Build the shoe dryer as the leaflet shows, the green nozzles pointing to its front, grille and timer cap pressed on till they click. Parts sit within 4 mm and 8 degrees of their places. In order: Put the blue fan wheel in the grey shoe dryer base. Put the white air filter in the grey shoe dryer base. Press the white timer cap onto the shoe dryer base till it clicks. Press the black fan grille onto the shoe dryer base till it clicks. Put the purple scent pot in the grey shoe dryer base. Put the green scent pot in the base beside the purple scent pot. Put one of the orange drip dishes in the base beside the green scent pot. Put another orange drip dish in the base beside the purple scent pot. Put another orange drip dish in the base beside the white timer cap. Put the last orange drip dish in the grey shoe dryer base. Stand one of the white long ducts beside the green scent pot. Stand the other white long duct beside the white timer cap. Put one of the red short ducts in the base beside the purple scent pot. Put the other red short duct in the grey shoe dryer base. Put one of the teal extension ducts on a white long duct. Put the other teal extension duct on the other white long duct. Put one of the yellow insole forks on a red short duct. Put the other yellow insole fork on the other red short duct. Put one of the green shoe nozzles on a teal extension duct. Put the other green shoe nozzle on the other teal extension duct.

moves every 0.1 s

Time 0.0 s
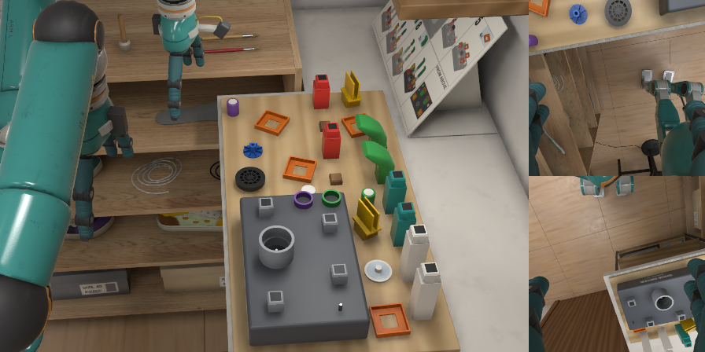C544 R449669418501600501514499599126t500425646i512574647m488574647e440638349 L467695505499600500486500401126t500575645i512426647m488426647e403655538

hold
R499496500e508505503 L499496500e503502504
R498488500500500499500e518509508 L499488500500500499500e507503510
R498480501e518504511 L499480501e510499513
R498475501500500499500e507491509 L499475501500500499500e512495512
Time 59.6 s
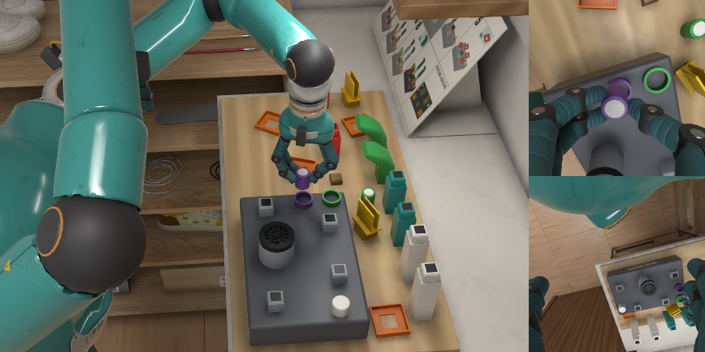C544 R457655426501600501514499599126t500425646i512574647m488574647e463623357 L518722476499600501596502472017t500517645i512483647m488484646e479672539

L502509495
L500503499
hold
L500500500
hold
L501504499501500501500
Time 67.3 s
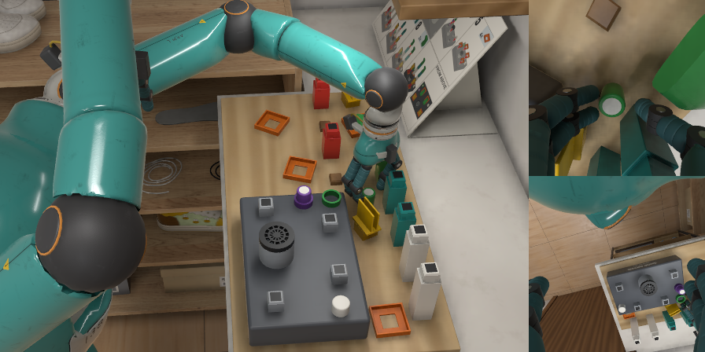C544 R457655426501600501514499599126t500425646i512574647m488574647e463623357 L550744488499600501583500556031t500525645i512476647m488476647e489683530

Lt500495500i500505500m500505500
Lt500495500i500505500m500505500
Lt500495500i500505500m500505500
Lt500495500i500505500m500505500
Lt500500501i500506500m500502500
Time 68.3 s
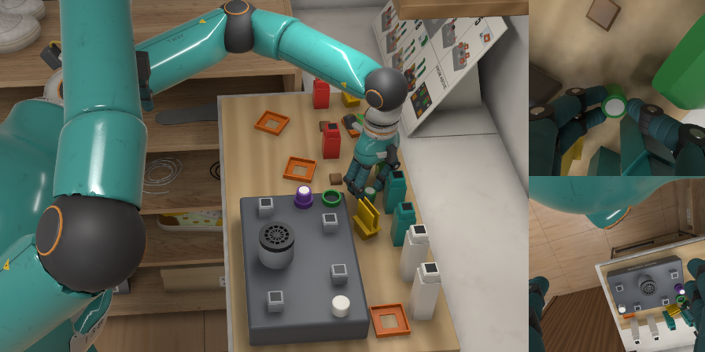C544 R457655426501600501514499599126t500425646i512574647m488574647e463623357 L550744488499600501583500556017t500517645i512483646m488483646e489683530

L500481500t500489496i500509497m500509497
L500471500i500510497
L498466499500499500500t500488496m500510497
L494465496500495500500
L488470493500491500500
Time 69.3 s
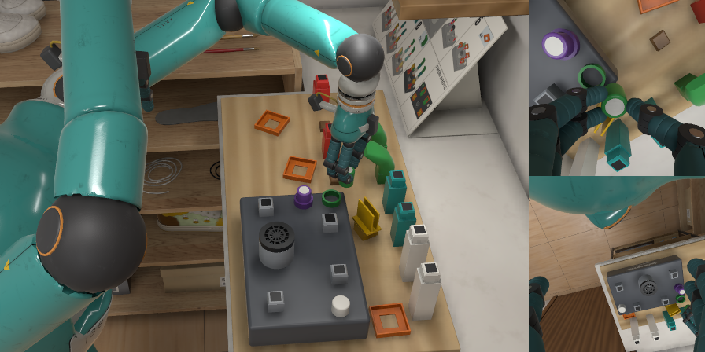C544 R457655426501600501514499599126t500425646i512574647m488574647e463623357 L537723480500600501557499582017t500517645i512483646m488483646e486673533

L482498489500487501500
L486501491500489501500
L490504493500492500500
L495504497
hold
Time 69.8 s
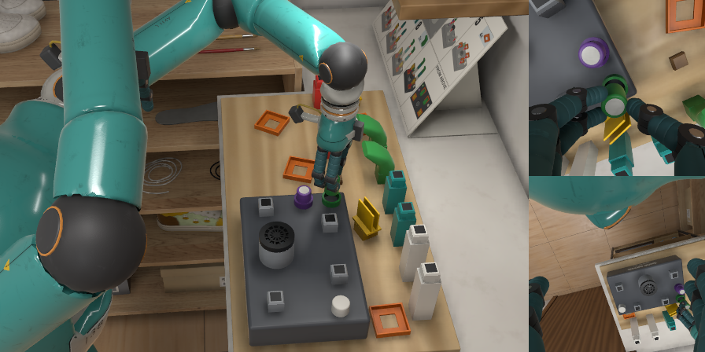C544 R457655426501600501514499599126t500425646i512574647m488574647e463623357 L531723476499600501544499590017t500517645i512483647m488483646e485672534

L500500500499500501500
hold
L500500500500500500500
L500501500501500500500
L500504499504500499500
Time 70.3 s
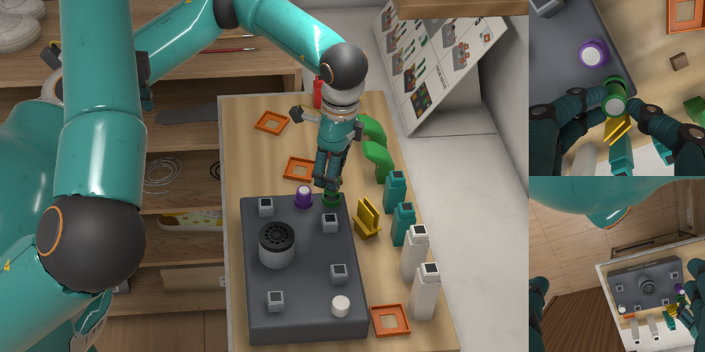C544 R457655426501600501514499599126t500425646i512574647m488574647e463623357 L531724476499600502544499590017t500517645i512483647m488483646e485672534

L501506498506500498500
L501505498505500498500
L500503499
hold
hold
hold
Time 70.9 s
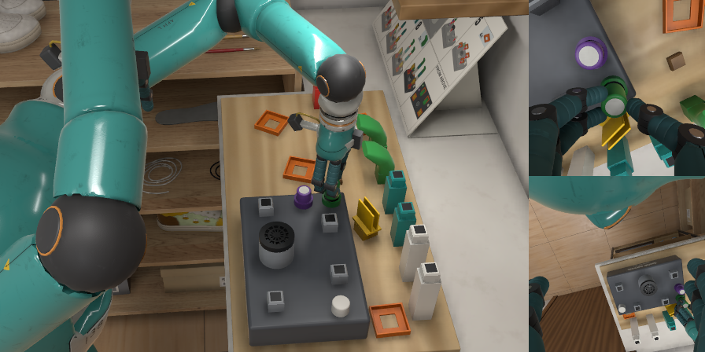C544 R457655426501600501514499599126t500425646i512574647m488574647e463623357 L531726476501600508544493590017t500517645i512483647m488483646e487673532

L501503500
L501505500
L500505500
L500504500
L500503500
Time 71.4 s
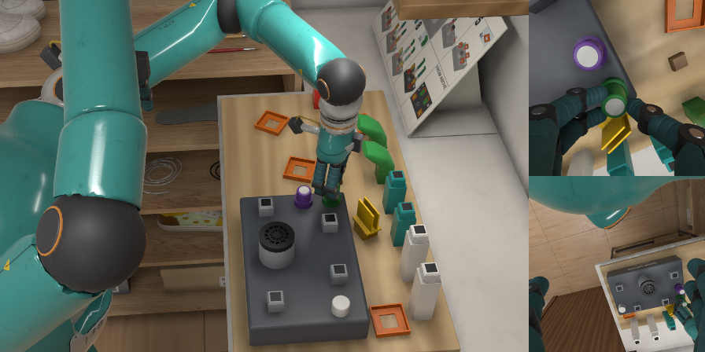C544 R457655426501600501514499599126t500425646i512574647m488574647e463623357 L531728476501600508544493590017t500517645i512483647m488483646e487674532

hold
hold
L500504500
L500507500
L500506500
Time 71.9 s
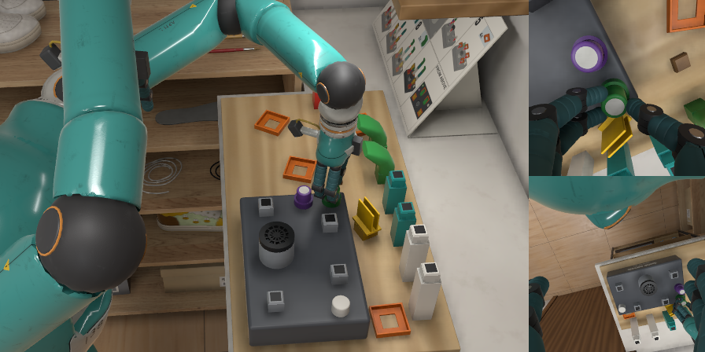C544 R457655426501600501514499599126t500425646i512574647m488574647e463623357 L531730476501600508544493590017t500517645i512483647m488483646e487674532

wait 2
Lt500492497i500506498m500506498
Lt500499500i500500501m500501500
Lt500502500i500498500m500498500
Lt500502500i500497500m500497500
Lt500503500i500496500m500496500
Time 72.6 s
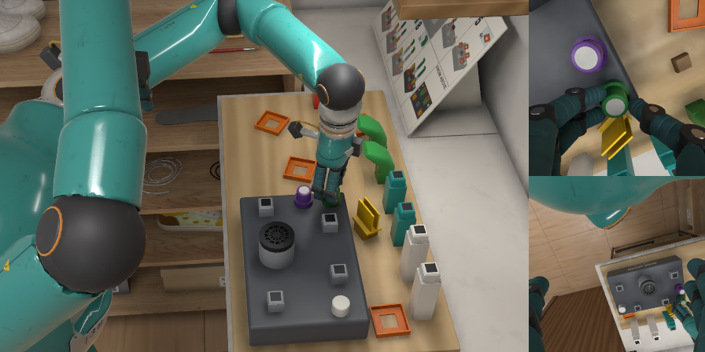C544 R457655426501600501514499599126t500425646i512574647m488574647e463623357 L531730476501600508544493590021t500520645i512482647m488481646e487674532

Lt500505500i500494500m500495500
Li500496500
hold
hold
hold
L500494500
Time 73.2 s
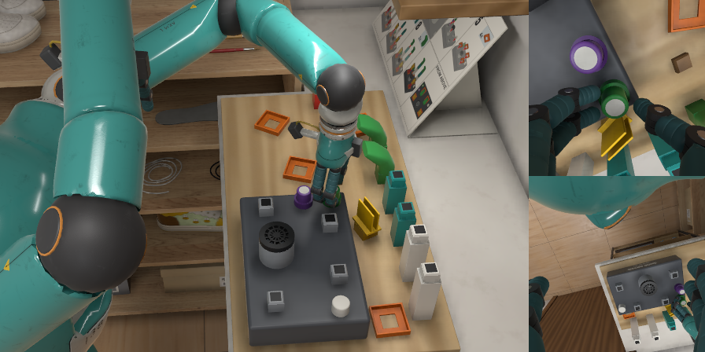C544 R457655426501600501514499599126t500425646i512574647m488574647e463623357 L531730476501600508544493590031t500524645i512477647m488477647e487675532

L500485500
L500484501
L500492501
L500498500
hold
hold
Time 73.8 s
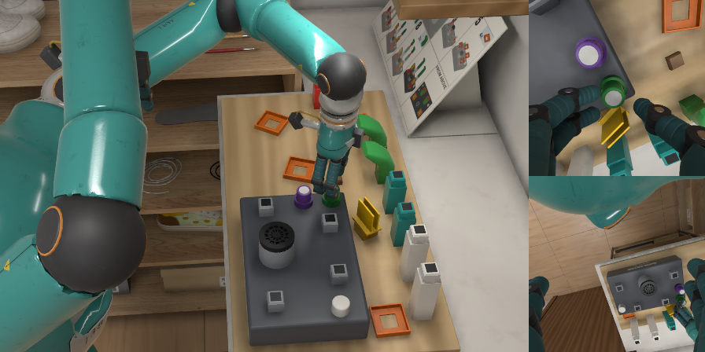C544 R457655426501600501514499599126t500425646i512574647m488574647e463623357 L531725476501600508544493590031t500525645i512477647m488477647e487673532

L496491510499499500500t500508500i500492500m500492500
L492484522499497500500t500517500i500483500m500483500
L487489533498495500500t500517500i500483500m500483500
L484501540498495501500t500511500
L483509544498494501500
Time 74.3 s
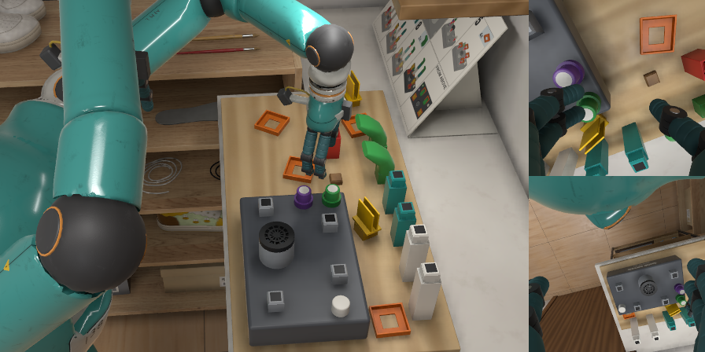C544 R457655426501600501514499599126t500425646i512574647m488574647e463623357 L526721489500600505538495592064t500541646i512460647m488460647e476670541

L483515542498494501500
L486522536498494501500
L489528529499494501500
L492530520499496501500
L496528512499497500500
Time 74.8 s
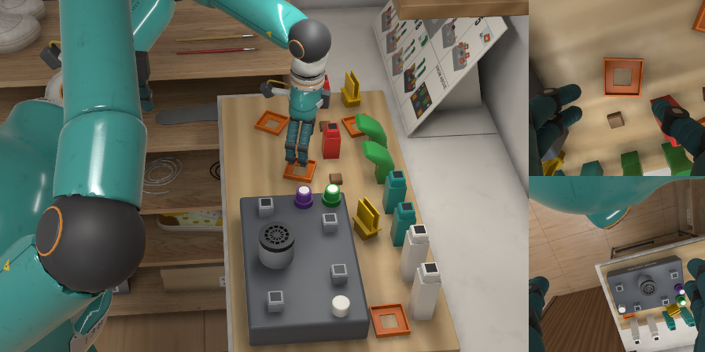C544 R457655426501600501514499599126t500425646i512574647m488574647e463623357 L519734507498600502528499596067t500542646i512458647m488459647e460668551

L498523506499497500500
L499518503
L500510501
hold
hold
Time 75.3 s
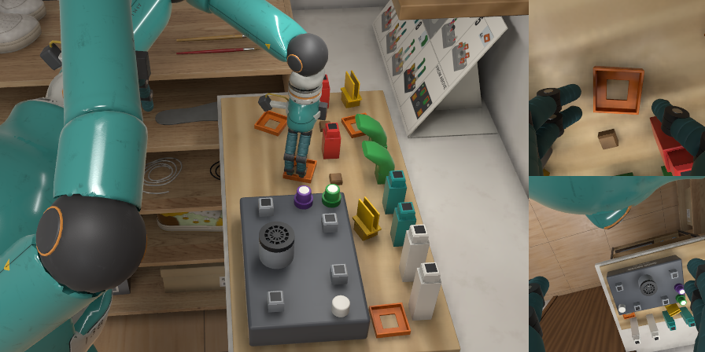C544 R457655426501600501514499599126t500425646i512574647m488574647e463623357 L519742509498600501526499597067t500542646i512458647m488459647e460670551

L500506500
L499511500
L499513500499501500500
L500512500499501499500
L500511500
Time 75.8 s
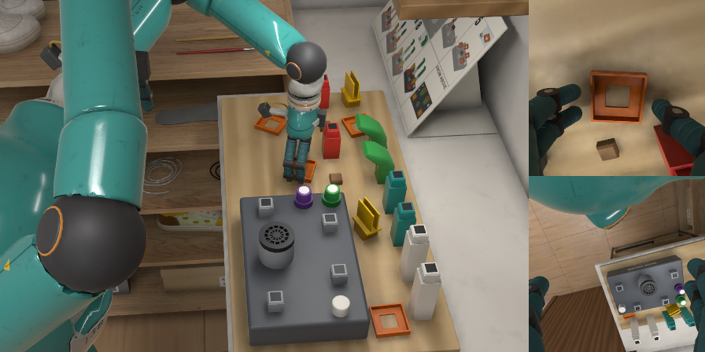C544 R457655426501600501514499599126t500425646i512574647m488574647e463623357 L518747509499600500526500596067t500542646i512458647m488459647e460671551

L500508500
L500504500
hold
hold
Lt500496500i500504500m500504500
Lt500495500i500505500m500505500
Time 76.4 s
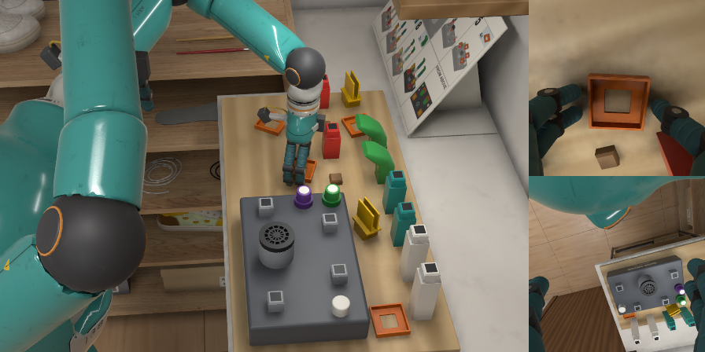C544 R457655426501600501514499599126t500425646i512574647m488574647e463623357 L518749509499600500527500596064t500541646i512460647m488460647e460671551

Lt500495500m500505500
Lt500495500i500505500m500505500
Lt500495500i500505500m500505500
Lt500495500i500505500m500505500
Lt500500499i500506500m500501500
Lt500497499i500503499m500502499
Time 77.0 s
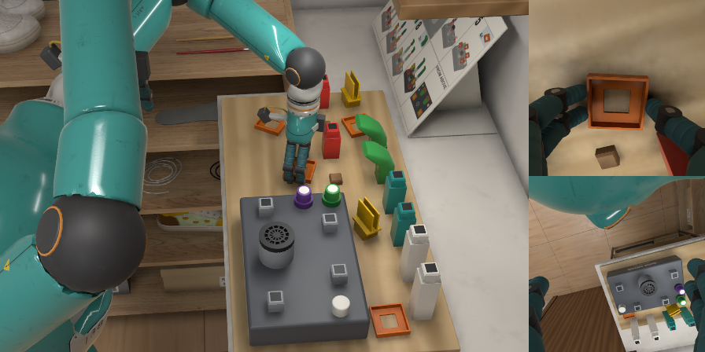C544 R457655426501600501514499599126t500425646i512574647m488574647e463623357 L518749509499600500527500596054t500536646i512465647m488465647e460671551

Lt500489498i500507499m500507499
Lt500482497i500511498m500512498
L500499500t500482496i500512498m500513498
L500491500t500482496i500514497m500514498
L500482500500501500500
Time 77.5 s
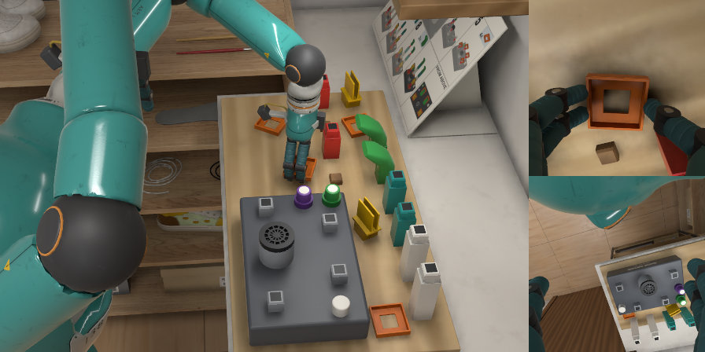C544 R457655426501600501514499599126t500425646i512574647m488574647e463623357 L518746509499600500527500596051t500534645i512466647m488466647e460671551

L500475499500505500500
L500471497500510500500m500514497
L502469493500514500500
L503468488500517500500
L504471483500518500500e511497494
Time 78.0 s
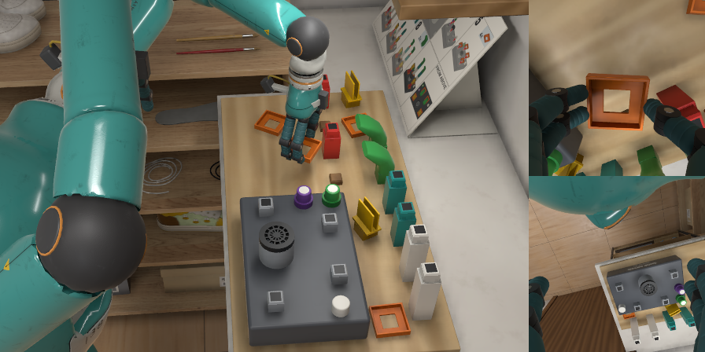C544 R457655426501600501514499599126t500425646i512574647m488574647e463623357 L519730505499600500549500587051t500534645i512466647m488466647e460668551

L504475479500519501500e515497492
L505480476500519501500
L506484474500518500500
L506489473500518500500
L507492471500519500500
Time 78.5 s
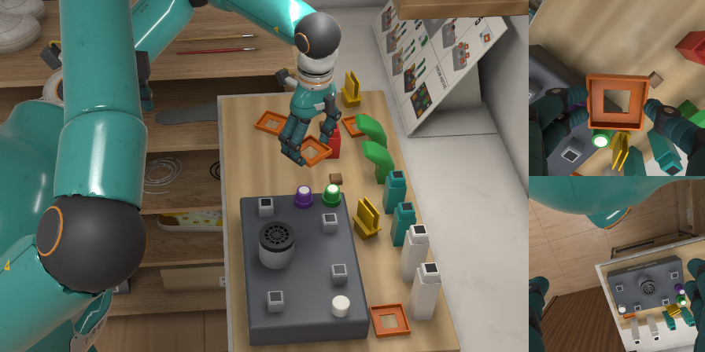C544 R457655426501600501514499599126t500425646i512574647m488574647e463623357 L522721491499600500576501565051t500534645i512466647m488466647e470668545

L507495470500519500500
L507496470500518500500
L507498469500518500500
L507499468499519500500
L507500469499518500500
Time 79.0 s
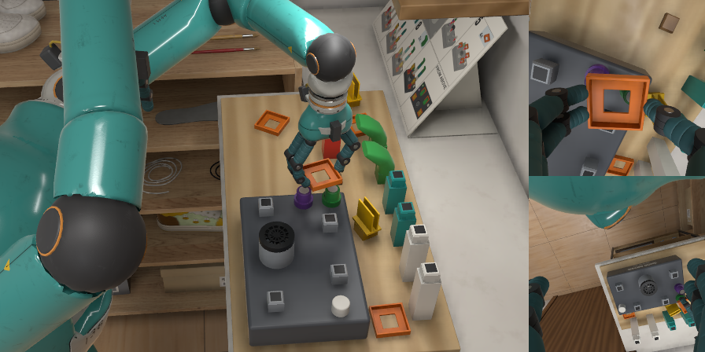C544 R457655426501600501514499599126t500425646i512574647m488574647e463623357 L526719476498600500593501537051t500534645i512466647m488466647e483671535

L507502469500517499500
L506506471500515499500
L505509475500513500500
L504512483500510500500e509503489
L503513490499507500500
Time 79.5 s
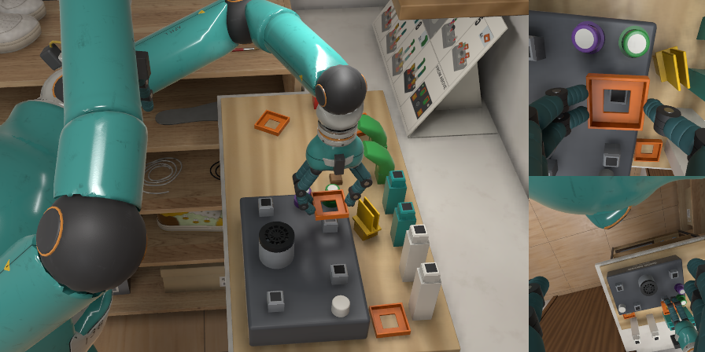C544 R457655426501600501514499599126t500425646i512574647m488574647e463623357 L529724461499600500600501510051t500534645i512466647m488466647e492674525

L501508496499504500500
hold
L500500500
hold
L500501500
L501503500
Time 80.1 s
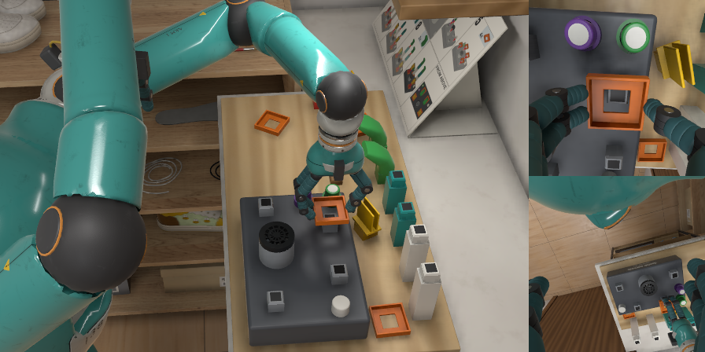C544 R457655426501600501514499599126t500425646i512574647m488574647e463623357 L529726460499600500600501507051t500534645i512466647m488466647e493675525

L501505500
L501506500
L500505500
L500505500
L500505500
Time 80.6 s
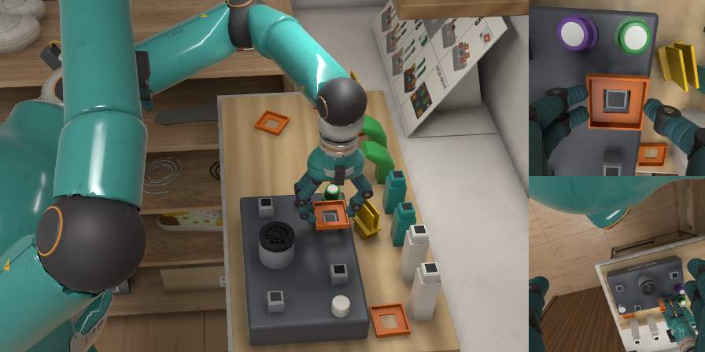C544 R457655426501600501514499599126t500425646i512574647m488574647e463623357 L529729460499600500600501507051t500534645i512466647m488466647e493676525

L500505500
L500505500
L500506500
L500506500
L500506500
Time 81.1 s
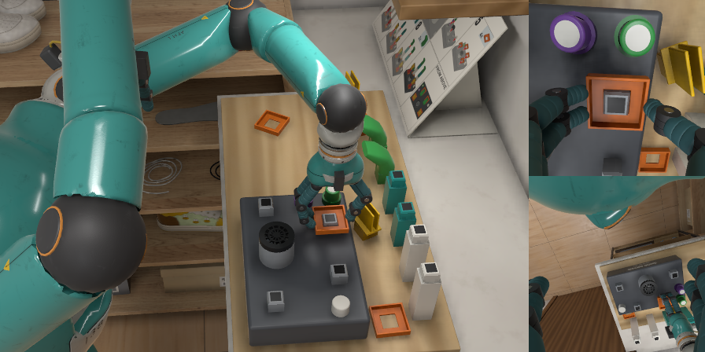C544 R457655426501600501514499599126t500425646i512574647m488574647e463623357 L529732460499600500600501507051t500534645i512466647m488466647e493678525

L500507500
L500507500
L500506500
L500504500
hold
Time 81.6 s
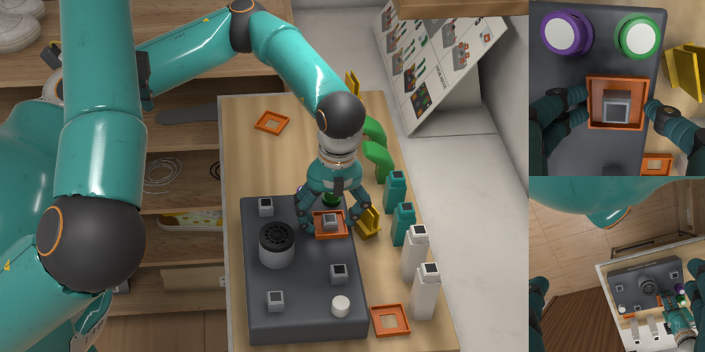C544 R457655426501600501514499599126t500425646i512574647m488574647e463623357 L529735460499600500600501507052t500535645i512466647m488466647e493679525

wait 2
Lt500491498i500507499m500507499
Lt500501500i500501500m500501500
Lt500502500i500498500m500499500
Lt500502500i500497500m500497500
Lt500503500i500496500m500496500
Lt500505500i500495500m500494500
Lm500496500
hold
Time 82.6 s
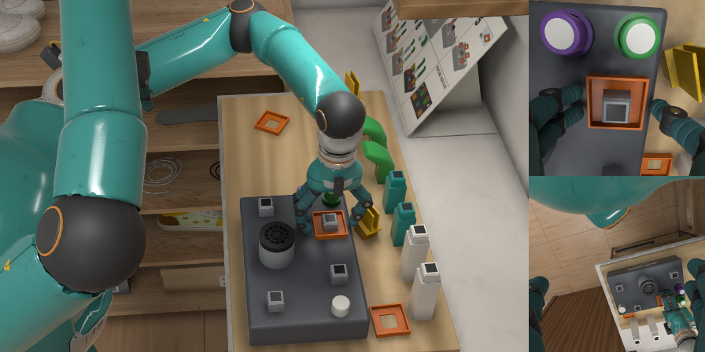C544 R457655426501600501514499599126t500425646i512574647m488574647e463623357 L529735460499600500600501507063t500540645i512460647m488460647e493679525

hold
hold
L500495500
L500485500
L499475504500501500500
L496469511501503500500
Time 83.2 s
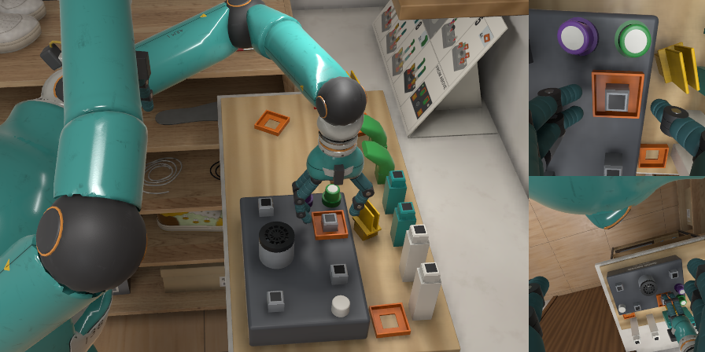C544 R457655426501600501514499599126t500425646i512574647m488574647e463623357 L529728461499600500600501507065t500541645i512460647m488460647e492677525

L493471522501505500500
L489480535500507500500
L487490544500508500500
L486499548500508500500
L485505549500509500500
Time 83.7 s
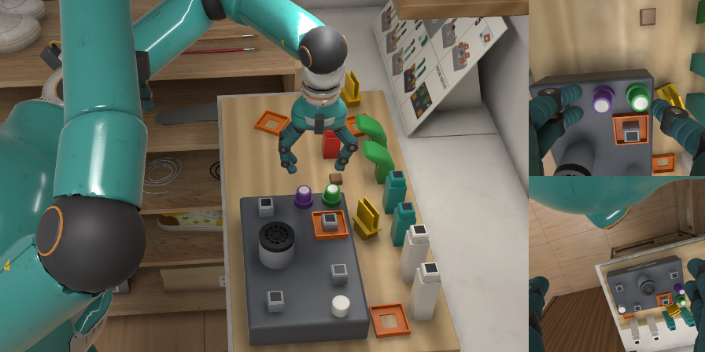C544 R457655426501600501514499599126t500425646i512574647m488574647e463623357 L523720483499600500600501492065t500541645i512460647m488460647e479671539

L485508549501509500500
L486510547501509501500
L486511547500509501500
L486512547500509500500
L486512548501509500500
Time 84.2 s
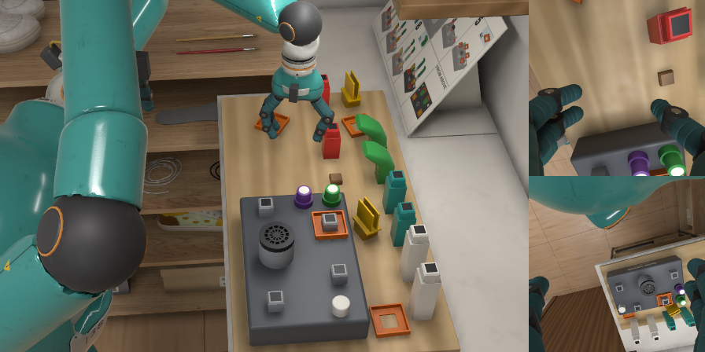C544 R457655426501600501514499599126t500425646i512574647m488574647e463623357 L516725507499600501597501477065t500541645i512460647m488460647e456666552

L486512547500509500500
L486512548500509500500
L487513546501509500500
L487515544501508500500e476492501
L489517539500506500500
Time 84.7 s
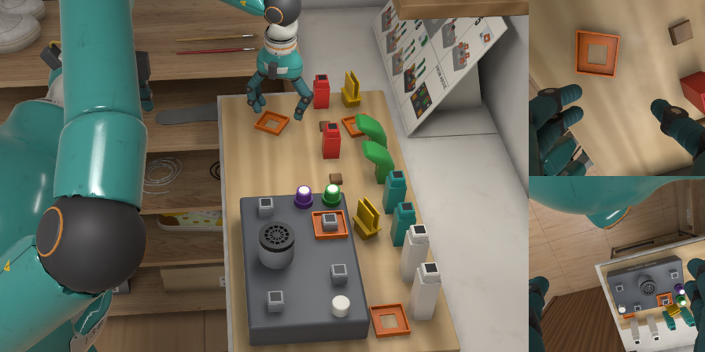C544 R457655426501600501514499599126t500425646i512574647m488574647e463623357 L508733535499600501592502460065t500541645i512460647m488460647e439659554

L491518531500505500500
L493518522500504500500
L496517513500503500500
L499513507501502500500
hold
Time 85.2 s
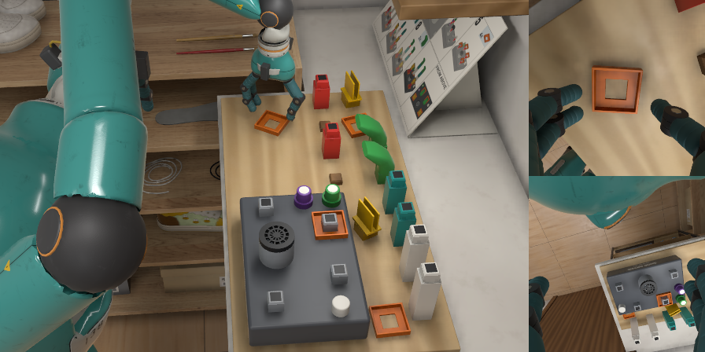C544 R457655426501600501514499599126t500425646i512574647m488574647e463623357 L505742544498600501589502454065t500541645i512460647m488460647e436658554

L500501500
hold
hold
L500505500t500501500i500499500m500499500
L500511500
L500513500500501500500
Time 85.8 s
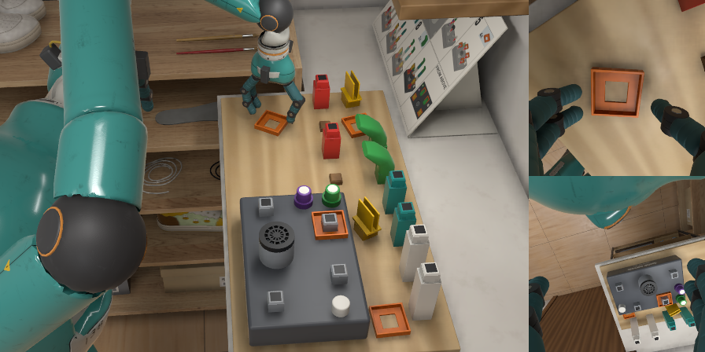C544 R457655426501600501514499599126t500425646i512574647m488574647e463623357 L505744544499600502589502454066t500542645i512459647m488459647e437658554

L499513500t500501500
L499511500
L500508500
hold
hold
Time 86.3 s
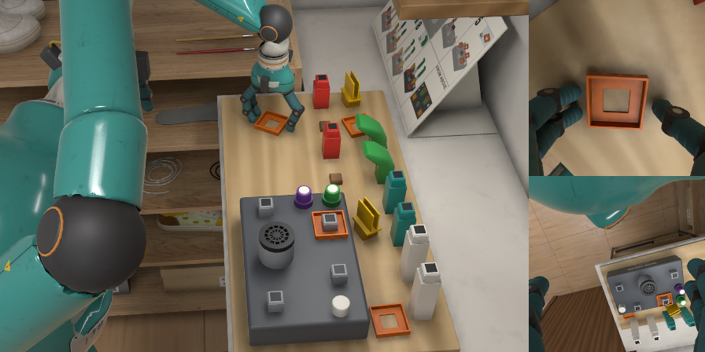C544 R457655426501600501514499599126t500425646i512574647m488574647e463623357 L505749544499600502589502454066t500542645i512459647m488459647e438659554

hold
Lt500495500i500505500m500505500
hold
Lt500495500i500505500m500505500
Lt500495500i500505500m500505500
Lt500495500i500505500m500505500
Lt500495500i500505500m500505500
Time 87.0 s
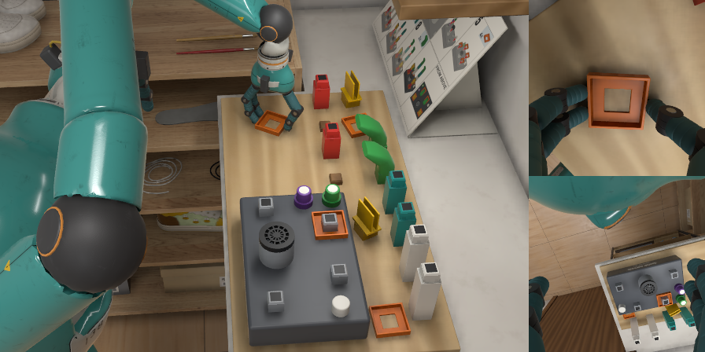C544 R457655426501600501514499599126t500425646i512574647m488574647e463623357 L505749544499600502589502454053t500535646i512466647m488466647e438659554

Lt500497500i500502500m500502500
Lt500491498i500507499m500506499
Lt500484496i500511497m500511497
Lt500483496i500513497m500513497
L500496500t500482496i500514497m500514497
L500488500
L500479496500502500500
L499473489500506500500
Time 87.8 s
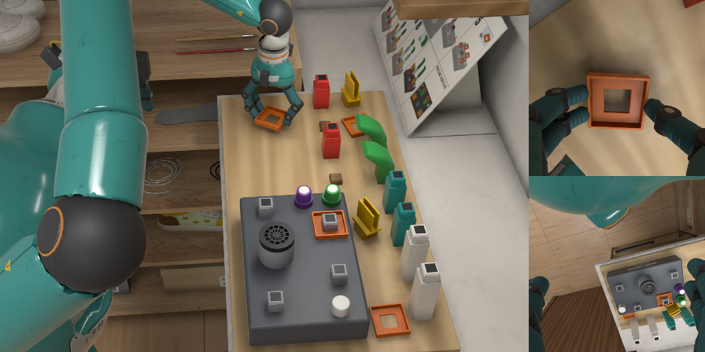C544 R457655426501600501514499599126t500425646i512574647m488574647e463623357 L505745544499600502588502453051t500534645i512467646m488467646e437658554

L499473477500511500500
L498476464500514500500
L498480456500516500500
L498485454499518501500
L498487454499519501500
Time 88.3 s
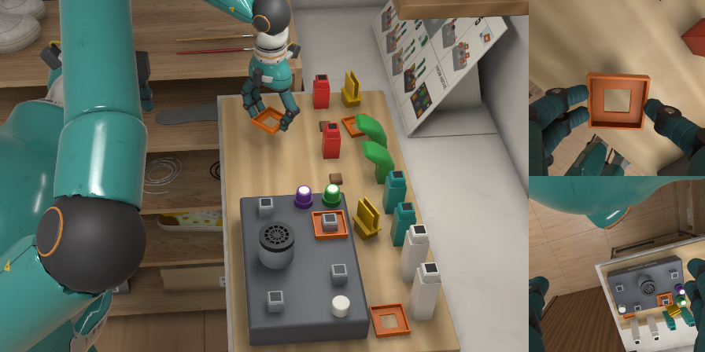C544 R457655426501600501514499599126t500425646i512574647m488574647e463623357 L504731524499600502572502431051t500534645i512467646m488467646e438658554

L498488455500518501500
L498490456500518501500
L499490457499518501500
L499489456499519500500
L498489455500518500500e535511492
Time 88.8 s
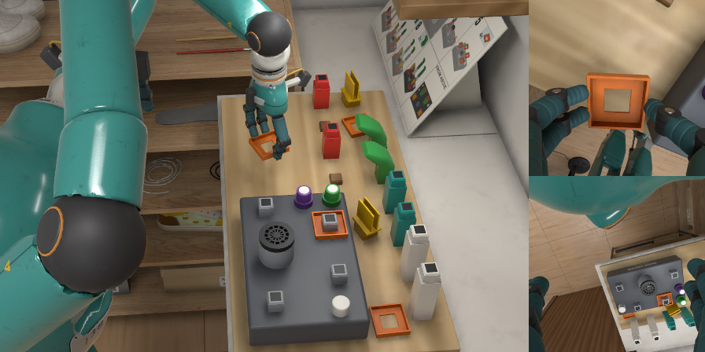C544 R457655426501600501514499599126t500425646i512574647m488574647e463623357 L503725499499600502543502410051t500534645i512467646m488467646e452664553

L498490454500518501500e540509487
L499491453499518501500
L499495456499516501500
L498500462500513500500
L499505470500510500500
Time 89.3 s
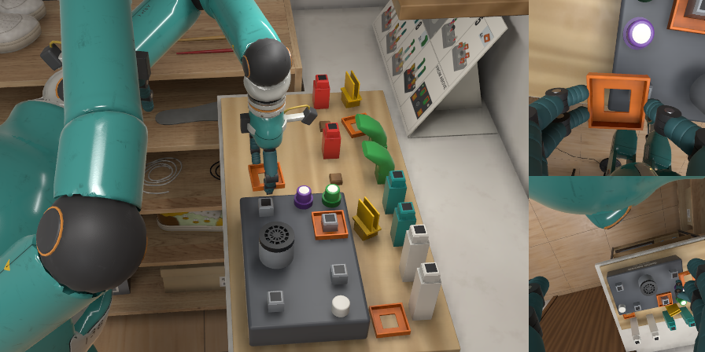C544 R457655426501600501514499599126t500425646i512574647m488574647e463623357 L502722475499600502513502401051t500534645i512467646m488467646e474670543

L499511481499507500500
L500511490499504500500
L500506496
hold
hold
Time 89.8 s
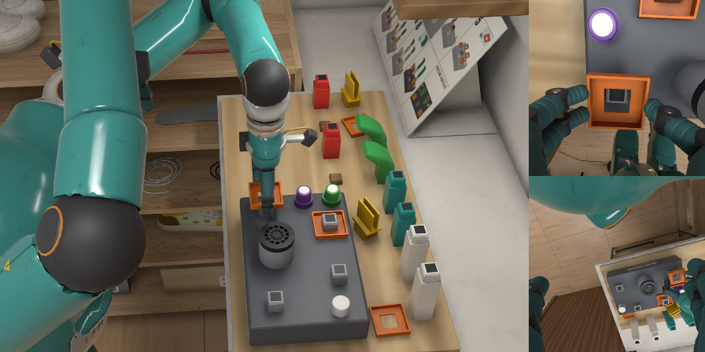C544 R457655426501600501514499599126t500425646i512574647m488574647e463623357 L502725469499600501507502400051t500534645i512467646m488467646e479672539

L500502501
L501504501
L501505501
L500505500
L500505500
